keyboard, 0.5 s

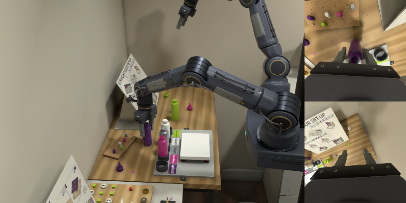R 126 537 1850, -36 91 18, 45 0 89, 52. L -73 874 1333, -1 100 0, 60 1 80, 56. Base. Camera 951, -3 48 88, 100 6 0

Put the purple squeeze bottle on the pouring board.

L> a1 f1 x40
